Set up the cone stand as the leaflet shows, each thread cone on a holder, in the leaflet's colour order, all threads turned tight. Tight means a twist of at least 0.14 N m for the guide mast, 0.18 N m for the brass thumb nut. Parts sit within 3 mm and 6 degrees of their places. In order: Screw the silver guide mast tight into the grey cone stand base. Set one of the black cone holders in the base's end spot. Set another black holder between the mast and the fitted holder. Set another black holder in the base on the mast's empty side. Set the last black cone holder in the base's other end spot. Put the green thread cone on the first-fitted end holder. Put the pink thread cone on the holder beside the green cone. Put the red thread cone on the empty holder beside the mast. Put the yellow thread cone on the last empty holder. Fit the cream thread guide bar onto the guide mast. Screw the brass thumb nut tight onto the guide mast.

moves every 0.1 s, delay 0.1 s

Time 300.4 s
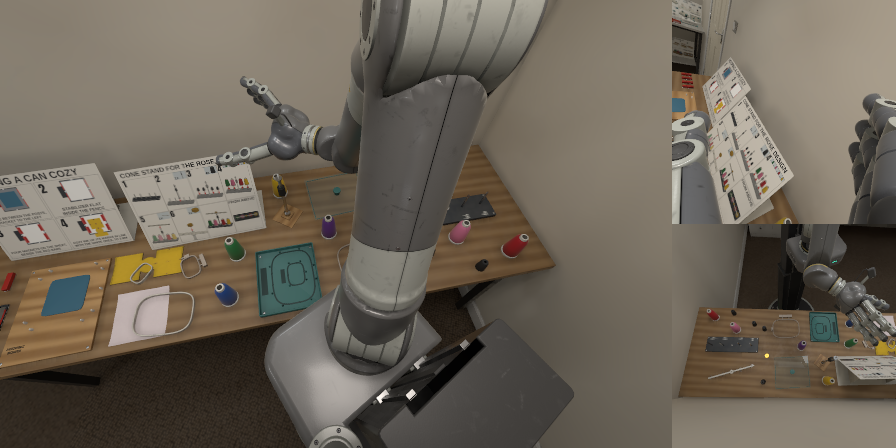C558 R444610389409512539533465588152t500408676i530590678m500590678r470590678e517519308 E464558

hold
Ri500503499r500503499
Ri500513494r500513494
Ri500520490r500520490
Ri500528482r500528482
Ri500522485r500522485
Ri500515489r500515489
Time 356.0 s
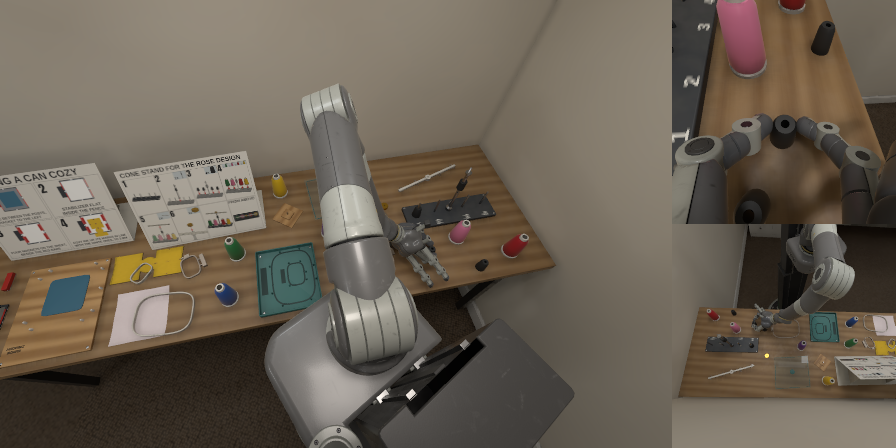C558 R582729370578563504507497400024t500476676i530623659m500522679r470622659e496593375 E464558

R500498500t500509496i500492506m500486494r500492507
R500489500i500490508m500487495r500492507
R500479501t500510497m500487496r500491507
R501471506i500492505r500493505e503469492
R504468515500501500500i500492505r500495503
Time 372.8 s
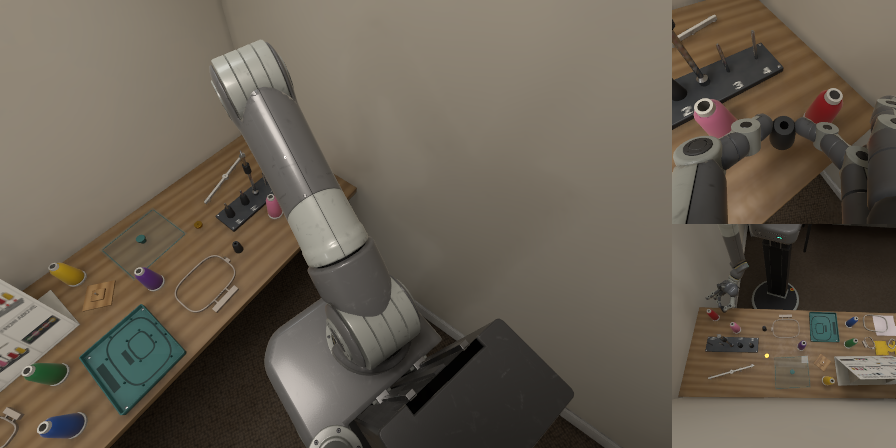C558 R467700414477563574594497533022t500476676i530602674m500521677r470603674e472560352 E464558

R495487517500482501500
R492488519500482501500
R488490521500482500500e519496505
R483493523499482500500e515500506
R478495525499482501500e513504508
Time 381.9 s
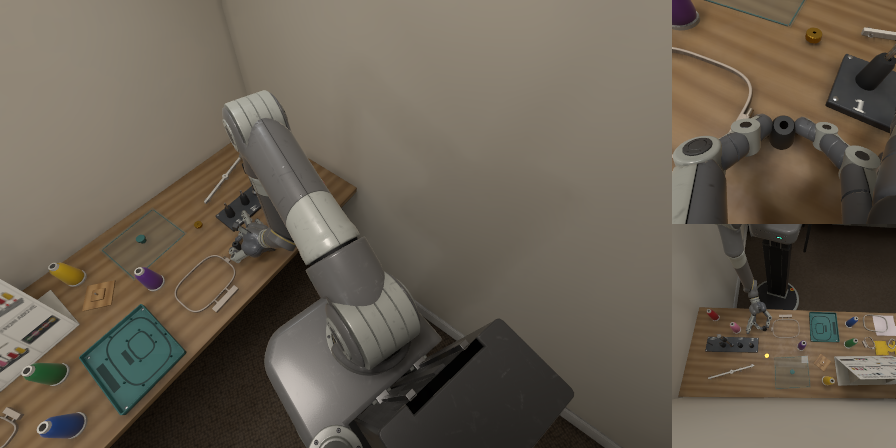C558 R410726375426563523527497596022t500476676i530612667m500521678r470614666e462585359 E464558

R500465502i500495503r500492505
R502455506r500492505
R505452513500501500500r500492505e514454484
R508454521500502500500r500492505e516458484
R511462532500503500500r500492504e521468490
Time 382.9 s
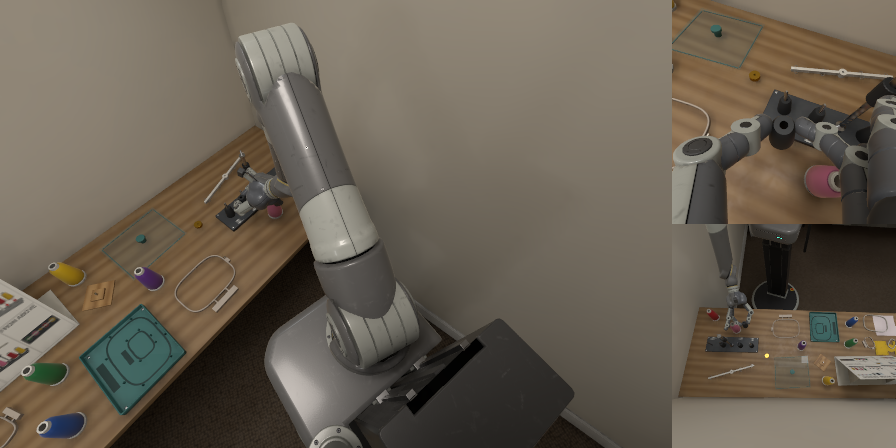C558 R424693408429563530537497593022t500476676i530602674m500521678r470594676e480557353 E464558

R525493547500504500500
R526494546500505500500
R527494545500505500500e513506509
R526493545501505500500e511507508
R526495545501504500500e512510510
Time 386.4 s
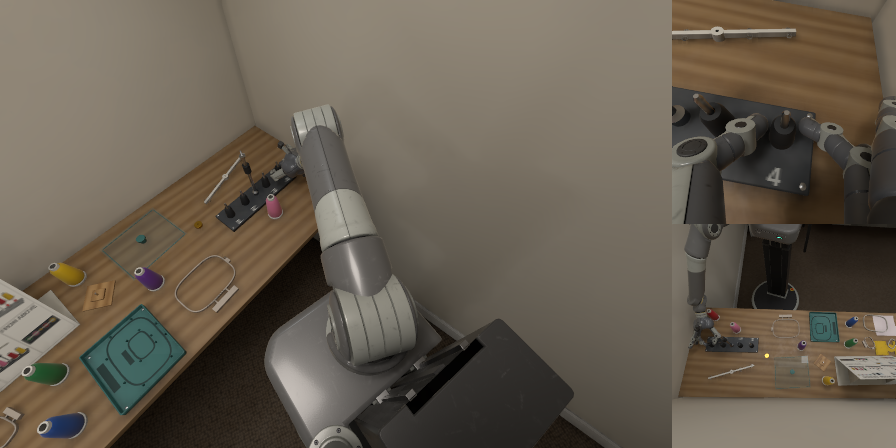C558 R439726464435564541551497586037t500469676i530612668m500529678r470607669e489604375 E464558

R501498499t500496500i500511491m500504500r500515491
R505491497t500489500i500505496m500511500r500512491
R509482494t500489500i500505496m500511500r500507494
R513471488r500509492
R515463483r500508493
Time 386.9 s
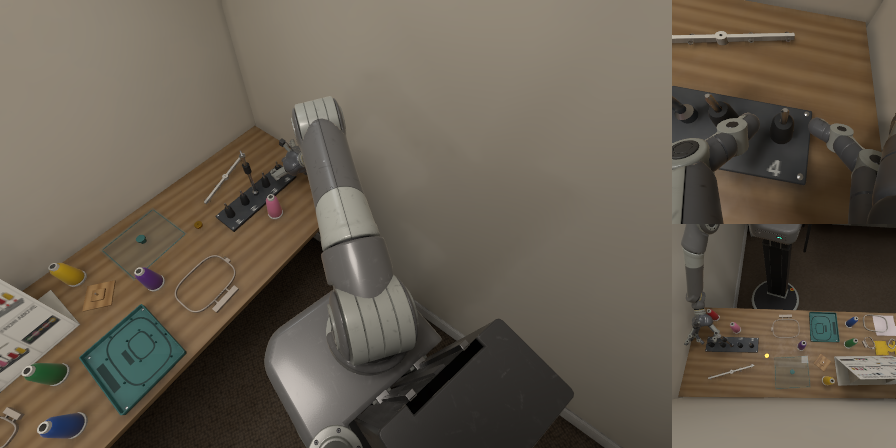C558 R444716460435563542552496586058t500459676i530620661m500540678r470622659e491594374 E464558

R513459477i500505495r500504496
R509459471
R501463464i500504497
R492469459i500503497e494459479
R483477457i500505496e489467479
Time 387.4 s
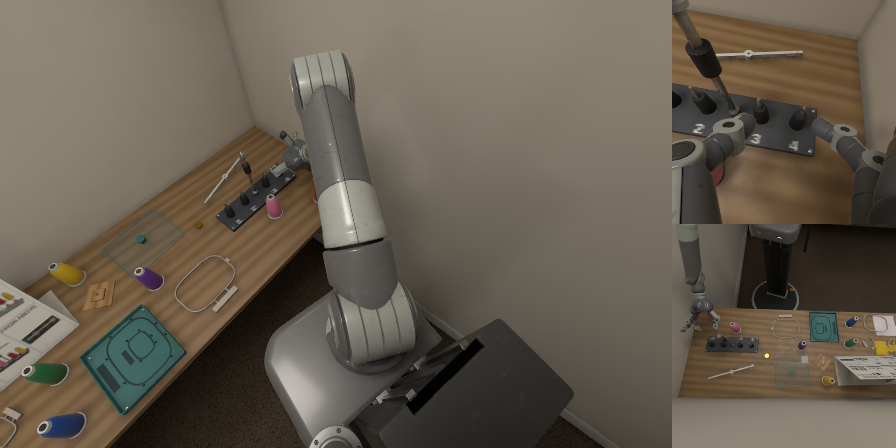C558 R445697443435563542552496585060t500458676i530623659m500541678r470625657e492568365 E464558

R476485457499498500500i500502498e487474481
R471493457e485482484
R468498458e482487485
R467500458500498501500e480491486
R466501459e479494487
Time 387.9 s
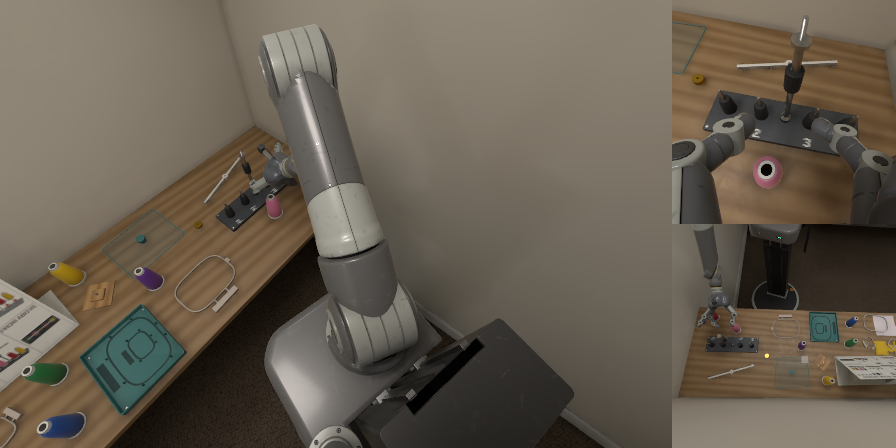C558 R428693417434563540550497587060t500457676i530625657m500541678r470625656e483557355 E464558

R467502460e478495486
R466502460500499500500e478496486
R466502460500498500500e478497486
R467502459500498501500e476499485
R467502459500498501500e476500483
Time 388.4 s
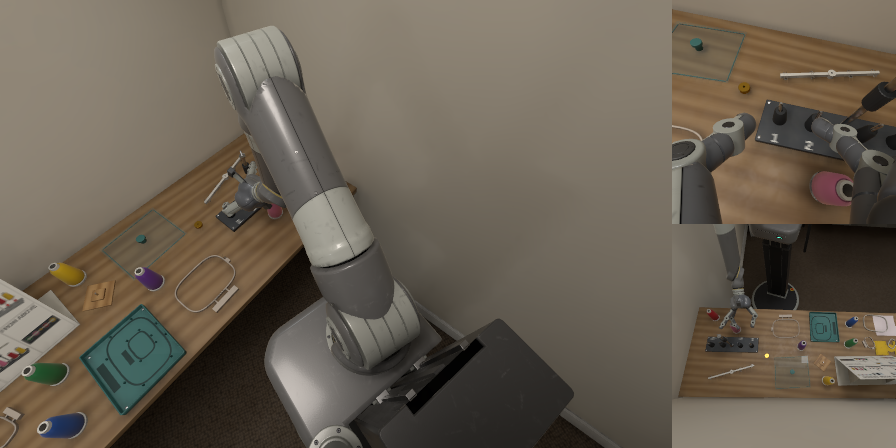C558 R411694397432563539548497588060t500457676i530625657m500541678r470625656e470555347 E464558

R466502460500498501500e476500482
R466502460500498501500
R467502460500498500500
R467502460501497500500
R466502460501497501500e476503479
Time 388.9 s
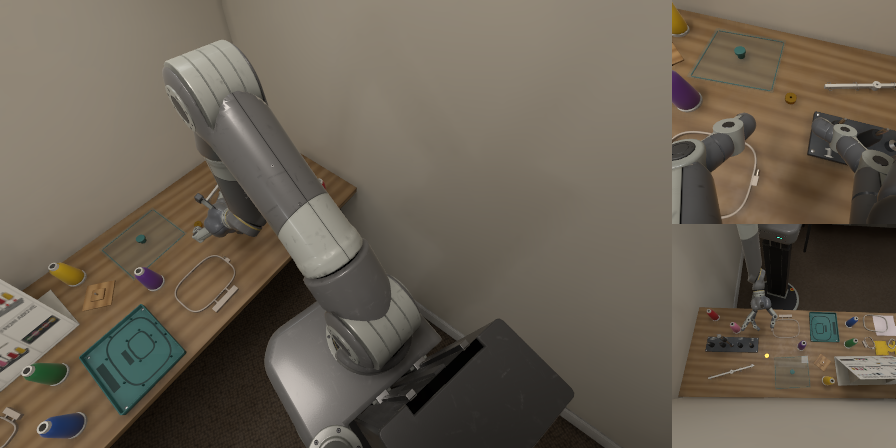C558 R390695372430562536543497590060t500457676i530625657m500541678r470625656e457556337 E464558

R467502460500498501500e476504478
R467501460500498501500e478504478
R467502460500497501500e479505477
R467502460500497501500
R467502459501497501500
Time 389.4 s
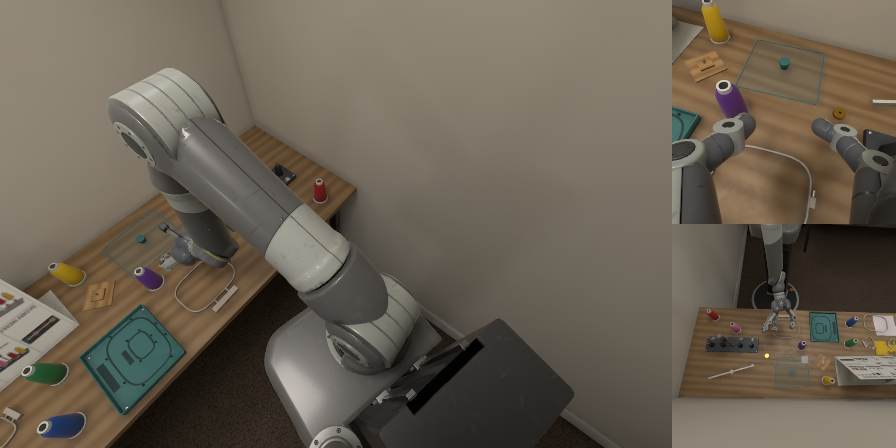C558 R373696352427560533539497592060t500457676i530625657m500541678r470625656e445558324 E464558

R467502460501497501500
R467502460500496501500
R467501460500496501500e483507475
R467501461501497502500e483508473
R467501460501496502500e485509475
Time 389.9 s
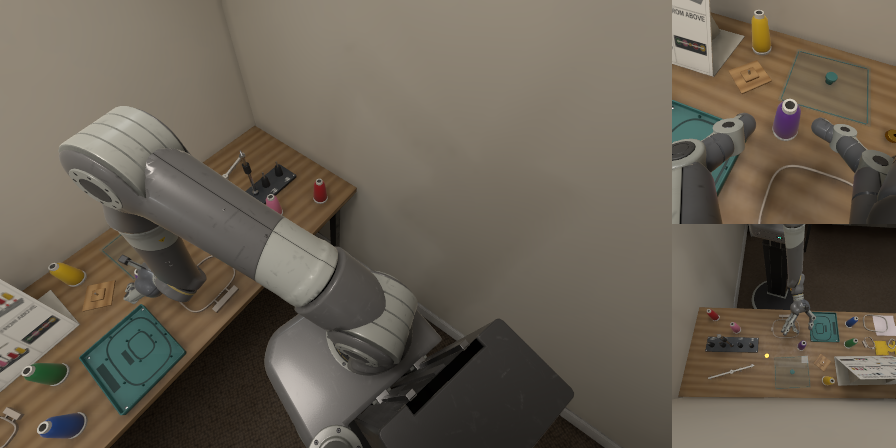C558 R352697327423558528533497594060t500457676i530625657m500541678r470625656e435562311 E464558

R467502460500496501500
R467502460500496501500
R467501460500496502500
R468502460500496502500
R467501461501495501500
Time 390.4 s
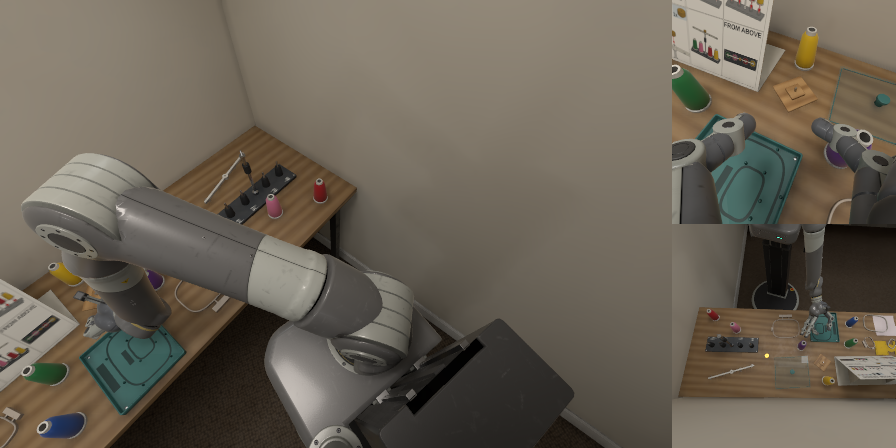C558 R335698307420556523526498597060t500457676i530625657m500541678r470625656e428568299 E464558

R467502460501495501500e489513475
R467501460500495502500e490514476
R468502460500495502500
R468501461500495502500
R468502462500495502500
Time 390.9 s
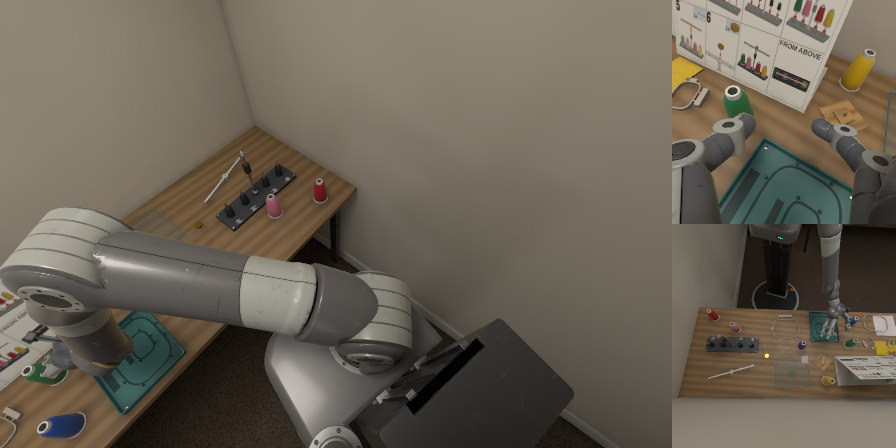C558 R316699284417553515517497599060t500457676i530625657m500541678r470625656e422577286 E464558

R469505465500495502500
R472508471500496502500
R479512483500497501500
R487514494
R494509500
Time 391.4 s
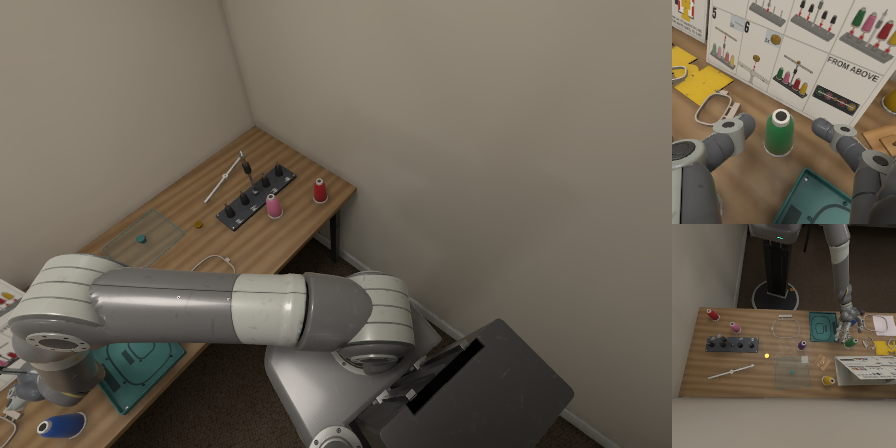C558 R303705271415552510510497599060t500457676i530625657m500541678r470625656e418589279 E464558

hold
hold
hold
hold
hold
R497507500t500501500m500498500r500499501
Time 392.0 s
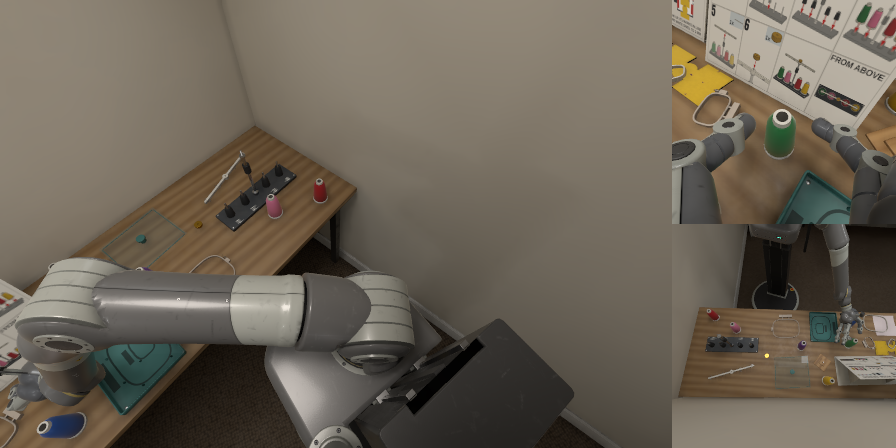C558 R302705271415552510510497599060t500457676i530625657m500541678r470625656e418590279 E464558

R492516500t500504499i500497503m500493499r500496503
R487523500t500501500i500500501m500498500r500500501
R486525501t500505499i500497502m500494499r500498502
R489521501t500500501i500501499m500502501r500502498e497527495
R492514501i500502498r500501499e498520496
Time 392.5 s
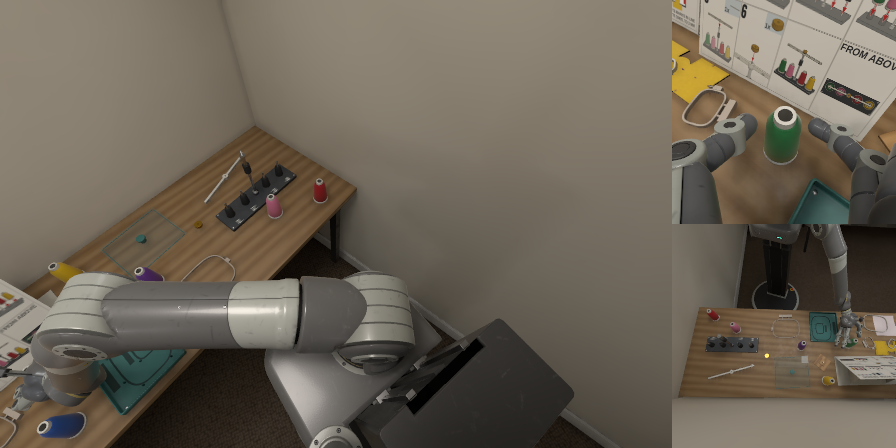C558 R296717271415552510510497599052t500461675i530620661m500536677r470623658e416604277 E464558

R496507500i500503497e499511500
Ri500504496m500501500e499504500
Ri500504496
Ri500503497
R500500500499500500500t500505500i500504496m500495500
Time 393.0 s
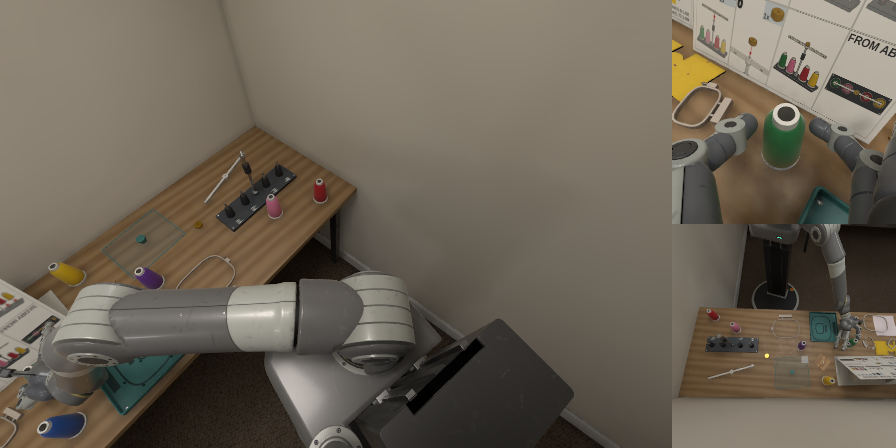C558 R295719271415552510510497599056t500459676i530621661m500538678r470624657e416607277 E464558

hold
Rt500506500m500495500
Rt500506500m500495500
Rt500506500m500495500
Rt500506500m500499500
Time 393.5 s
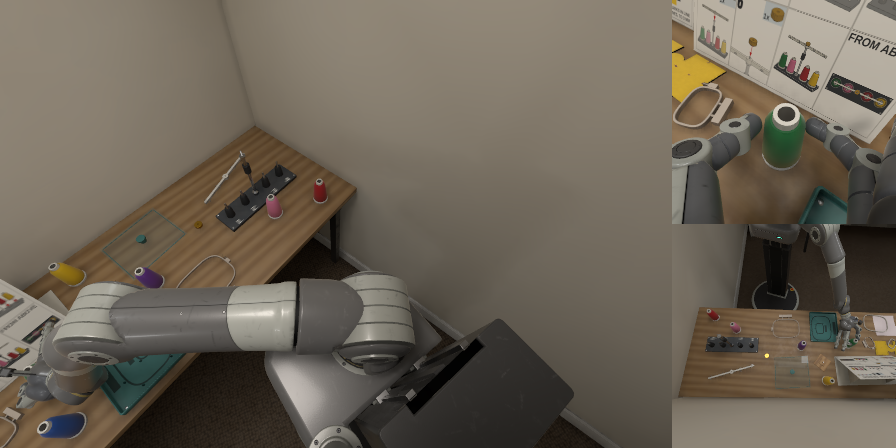C558 R295719271415552510510498599042t500466676i530620661m500532678r470624657e416607278 E464558

Rt500503499m500496499
Rt500507498i500502498m500488497r500496504
Rt500512496i500498502m500479494r500493506
Rt500513496i500494504m500478493r500493506
R501498500t500514496i500493505m500477493r500492506
R501490500i500493505r500492506
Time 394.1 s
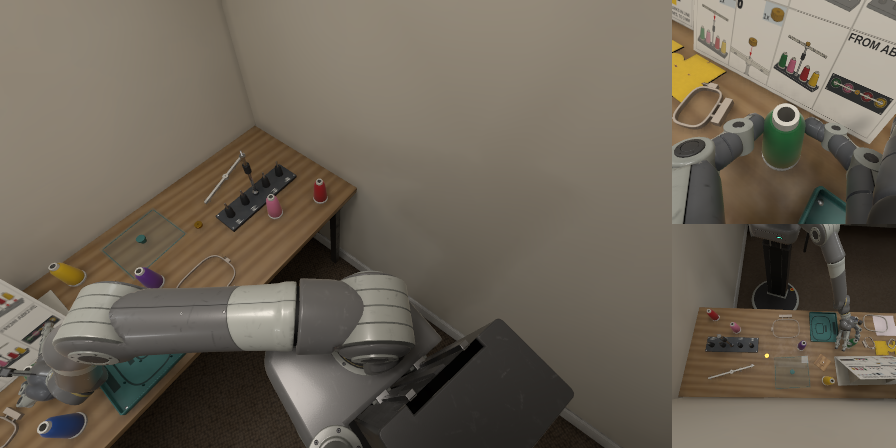C558 R295719271415552510510498599039t500468676i530615665m500531678r470618662e416607278 E464558

R501479501t500514496i500492505r500492506
R504471504500501500500i500492505m500478493r500492505
R510468510500502500500i500493504r500492505
R520474520500504500500i500493504r500492505
R529483529500507500500i500494503r500492505e507469507
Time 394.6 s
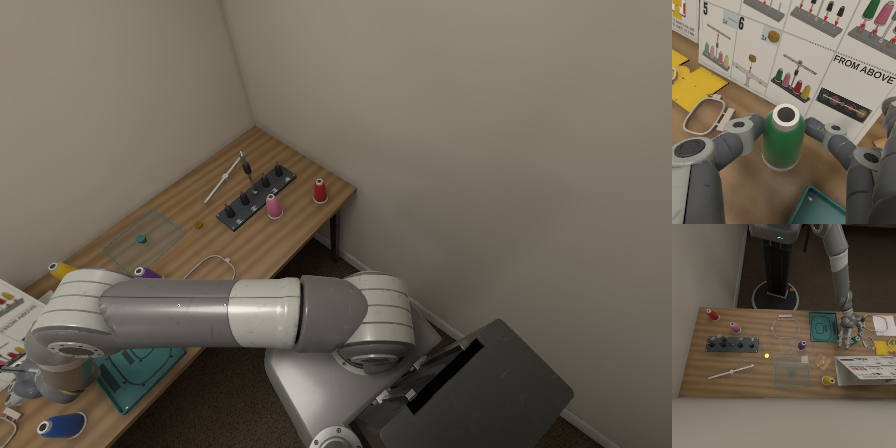C558 R300705276415551513514498599039t500468676i530603672m500531678r470605671e418591281 E464558

R533488533500508500500i500495503r500492504
R535488535501508500500
R536488536501508500500i500496501
R536488536500508500500i500499500r500497501
R536488536500508499500i500499500r500497501
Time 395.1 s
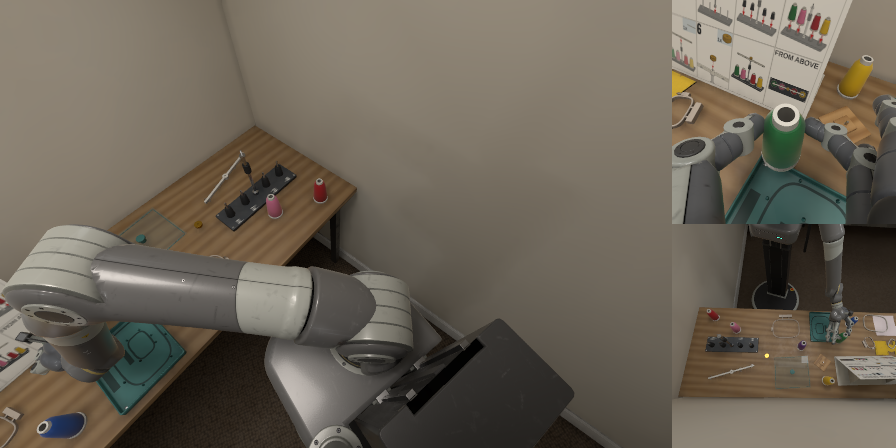C558 R319698295418551525528498596039t500468676i530597676m500531678r470597675e423576288 E464558

R536489536500508499500i500498501e511477509
R535489536500508500500
R535488537501509500500
R536488537501509500500
R536488536500508500500
